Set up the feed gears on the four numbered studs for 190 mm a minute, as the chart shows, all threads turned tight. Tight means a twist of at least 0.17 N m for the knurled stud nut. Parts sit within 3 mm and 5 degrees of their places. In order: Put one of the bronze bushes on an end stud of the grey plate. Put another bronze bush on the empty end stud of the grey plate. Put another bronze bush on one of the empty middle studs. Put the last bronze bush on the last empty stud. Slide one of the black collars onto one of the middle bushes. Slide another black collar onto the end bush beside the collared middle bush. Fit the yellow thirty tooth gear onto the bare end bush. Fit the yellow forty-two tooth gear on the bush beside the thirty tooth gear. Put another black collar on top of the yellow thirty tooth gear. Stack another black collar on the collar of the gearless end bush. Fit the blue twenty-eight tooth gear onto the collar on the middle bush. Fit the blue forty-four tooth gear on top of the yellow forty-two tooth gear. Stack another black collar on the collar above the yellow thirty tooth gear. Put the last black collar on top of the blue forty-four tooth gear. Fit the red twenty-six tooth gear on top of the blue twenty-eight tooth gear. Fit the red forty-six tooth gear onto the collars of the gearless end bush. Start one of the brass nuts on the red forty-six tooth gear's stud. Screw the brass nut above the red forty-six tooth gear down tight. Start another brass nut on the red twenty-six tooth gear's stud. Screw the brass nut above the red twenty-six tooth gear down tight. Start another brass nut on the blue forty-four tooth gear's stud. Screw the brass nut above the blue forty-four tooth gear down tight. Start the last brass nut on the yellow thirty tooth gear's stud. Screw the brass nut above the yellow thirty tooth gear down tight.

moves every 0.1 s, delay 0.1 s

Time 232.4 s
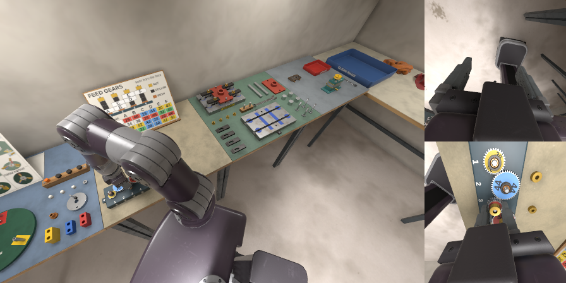C554 R401687324500600500436500577028e433570308 L380649196501600500531500595094e423537195 E428554

R501499500500439500500e503502499 Le499500501
R501499500500440500500
R501499500500440501500
R501500500500439501500
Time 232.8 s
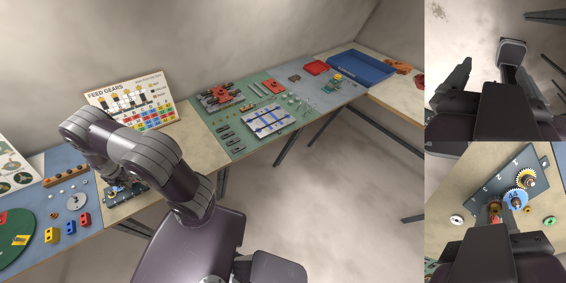C554 R401687324500600500401500489028e434571308 L380649196501600500531500595094e423537195 E428554

R501500500500447500472
R500499500500488500500
R501499500500533500500
R501499500500556500500
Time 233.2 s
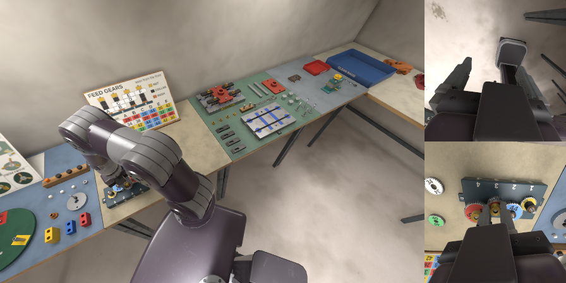C554 R401687323500600500425500434022e434571308 L380649196501600500531500595094e423537195 E428554

R501499500500561500500
R501499500500561500500
R500499500500561500500
R500499500500561500500
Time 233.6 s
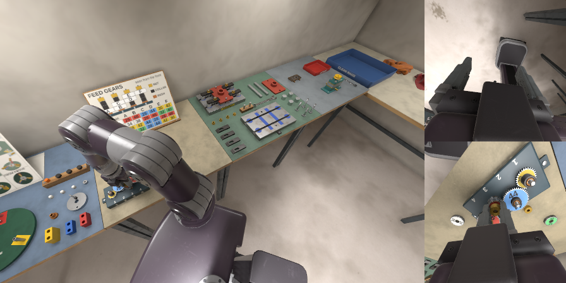C554 R402687324500600500401500512022e434570308 L380649196501600500531500595094e423537195 E428554

R500499500500561500500
R500499500500560500500
R500499500500560500500
R500499500500561500500
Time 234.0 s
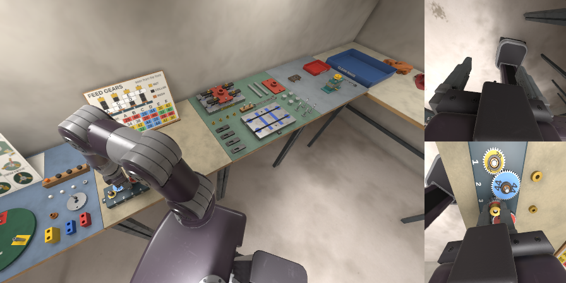C554 R401687324500600500446500584022e434570308 L380649196501600500531500595094e423537195 E428554

R500499500500561500500
R500499500500561500500
R500499500500561500500
R500499500500561500500
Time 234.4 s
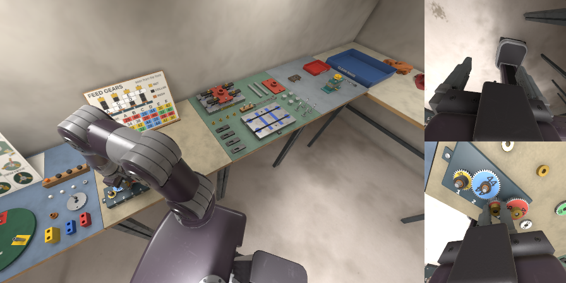C554 R401687324500600500531500595022e433570308 L380649196501600500531500595094e423537195 E428554

R500499500500560501500
R500499500500560501500
R500499500500561500500
R500499500500561500500
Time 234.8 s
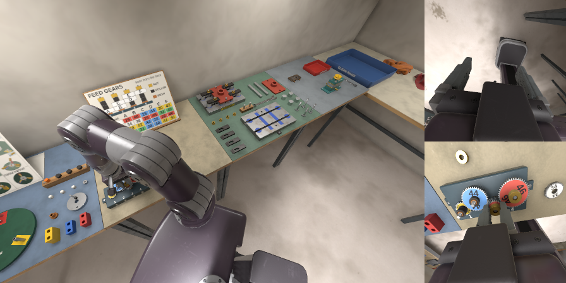C554 R401687324500600500593500537022e433570308 L380649196501600500531500595094e423537195 E428554

R500499500500561501500
R500499500500561501500
R501499500500561500500
R501499500500560500500
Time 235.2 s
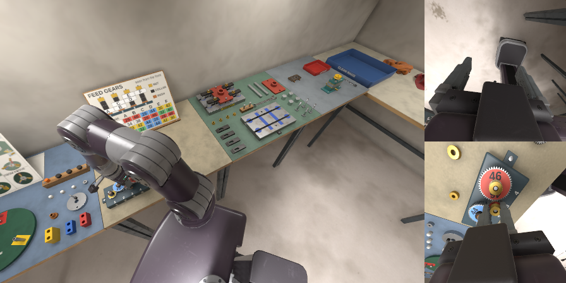C554 R401687323500600500588500452022e433570308 L380649196501600500531500595094e423537195 E428554

R501499500500560500500e503502499 Le500500501
R501499500500561500500
R501499500500557500500
R501499500500536500500
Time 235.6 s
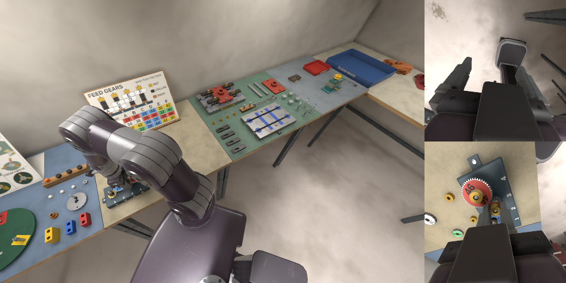C554 R401687324500600500519500402022e434571308 L380649196501600500531500595094e423537195 E428554

R501499500500514500500
hold
hold
R501499500500476500510
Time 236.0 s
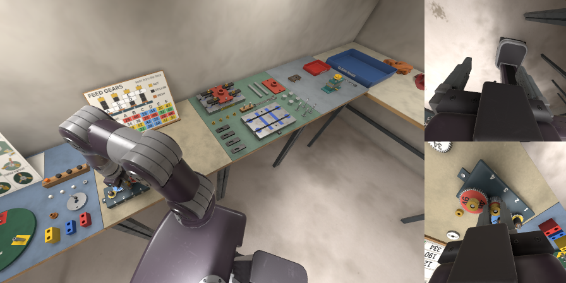C554 R401687324500600500487500401022e434571308 L380649196501600500531500595094e423537195 E428554

R501498500500451500506
R501499500500440500500
R501499500500439500500
R501499500500439500500
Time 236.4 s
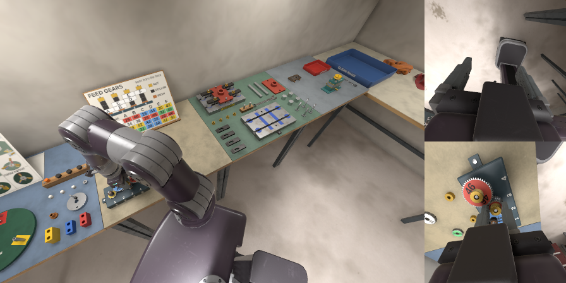C554 R401687324500600500541500409028e434571308 L380649196501600500531500595094e423537195 E428554

R501499500500440500500
R501500500500440500500
R501500499500439500500
R501499499500439500500
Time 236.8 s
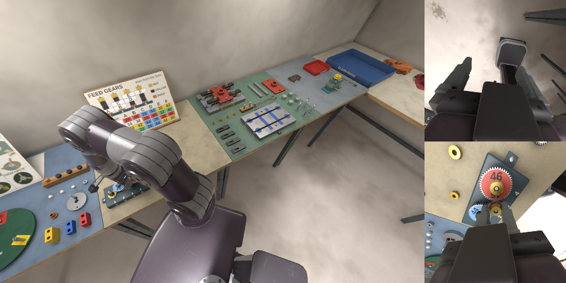C554 R401687324500600500596500473028e434570308 L380649196501600500531500595094e423537195 E428554

R501499500500439500500
R501499500500439500500
R501499500500440500500
R501499500500440500500
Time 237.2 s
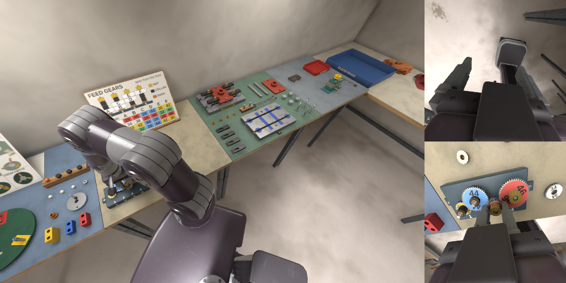C554 R401687324500600500582500558028e434570308 L380649196501600500531500595094e423537195 E428554

R501499500500439500500
R501499500500439500500
R501499500500440500500
R501500500500440500500
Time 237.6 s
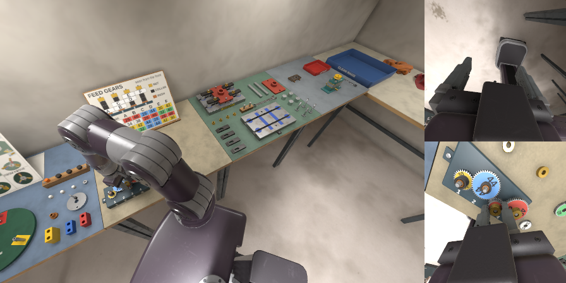C554 R401687324500600500508500600028e434570308 L380649196501600500531500595094e423537195 E428554

R501500500500439500500
R501499500500439500500
R501498500500439500500
R501499499501439501500
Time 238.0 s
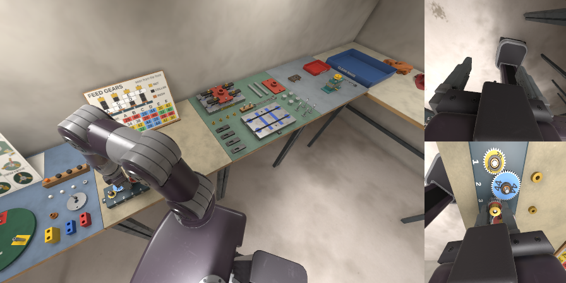C554 R401687324500600500428500570028e434570308 L380649196501600500531500595094e423537195 E428554

R501499499500439501500
R501499500500440500500
R501499500500448500472
R501500500500488500500
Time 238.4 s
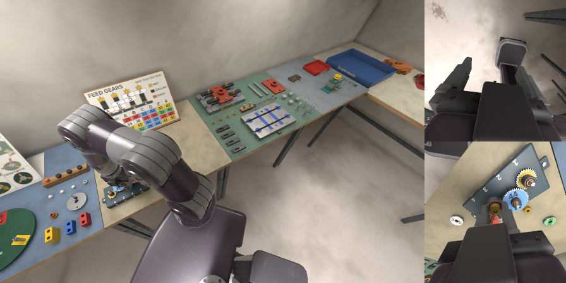C554 R401687324500600500401500489028e434570308 L380649196501600500531500595094e423537195 E428554

R500499500500532500500
R500499500500556500500
R500499500500561500500
R500499500500561500500
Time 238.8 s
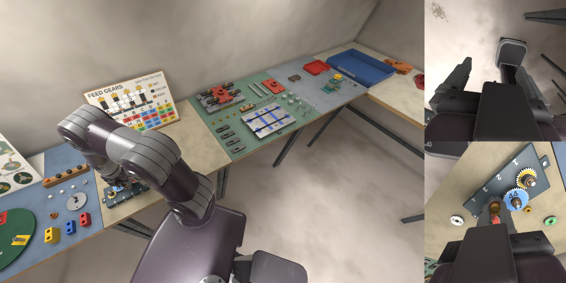C554 R401687324500600500401500511022e433570308 L380649196501600500531500595094e423537195 E428554

R500498500500561500500
R500497500500561500500e503500498 Le500500499
R500496500500561500500
R500496500500561500500
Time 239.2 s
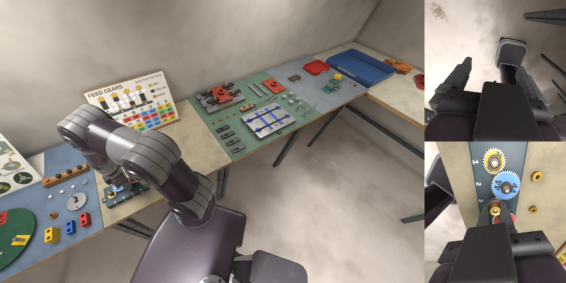C554 R402687323500600500446500584022e434570308 L380649196501600500531500595094e423537195 E428554

R500496500500561500500
R500496500500561500500
R500496500500561500500
R500496500500560501500
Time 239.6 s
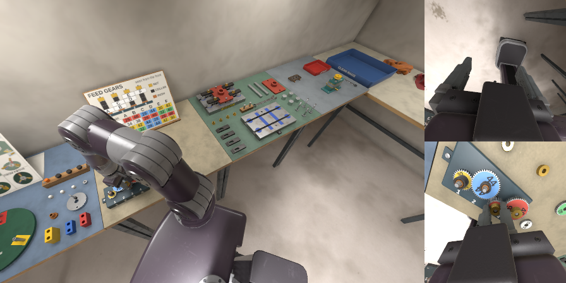C554 R402687323500600500531500595022e434570308 L380649196501600500531500595094e423537195 E428554

R500496500500560501500
R500496500500561500500
R500496500500561500500
R500496500500561500500
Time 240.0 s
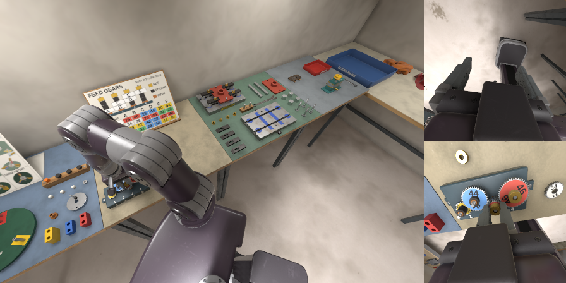C554 R402687323500600500593500537022e434570308 L380649196501600500531500595094e423537195 E428554

R500496500501561500500
R500496500501561500500
R500496500500560501500
R500496500500560501500
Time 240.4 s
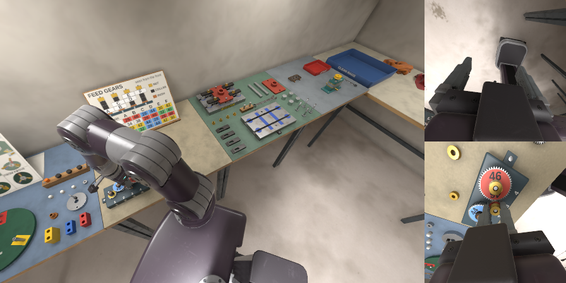C554 R402687323501600500588499452022e434570308 L380649196501600500531500595094e423537195 E428554

R501496500500561500500
R501496500501562500500
R501497500501557500500
R501498500500537500500
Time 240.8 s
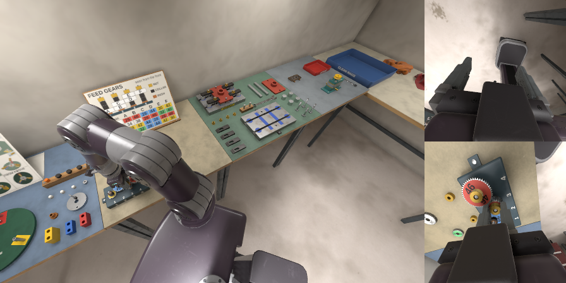C554 R401687323500600500519500402022e434570308 L380649196501600500531500595094e423537195 E428554

hold
hold
hold
R501499500500501500510
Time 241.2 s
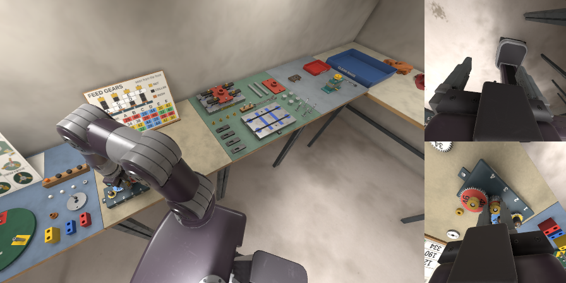C554 R401686323500600500487500401022e434570308 L380649196501600500531500595094e423537195 E428554

R501499500500501500507
hold
hold
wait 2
R501494501
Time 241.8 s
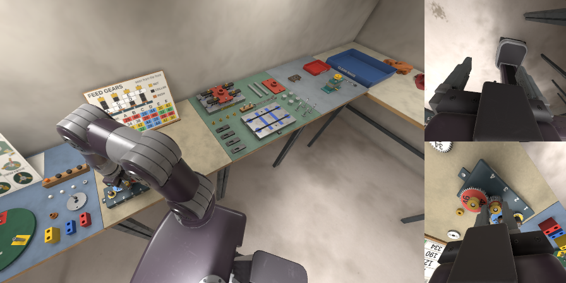C554 R401686324500600500486500401029e434570308 L380649196501600500531500595094e423537195 E428554

R501488502500496500500
R500484507500478500500
R499484513500458500503
R498489519500448500500
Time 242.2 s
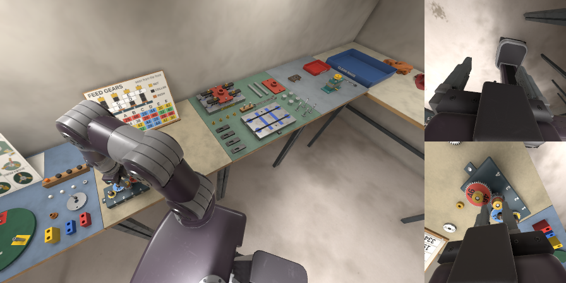C554 R401682326500600500507500400029e435567308 L380649196501600500531500595094e423537195 E428554

R498494522500446500500
R498499523500446500500
R498502523500445501500
R498505522500445500500
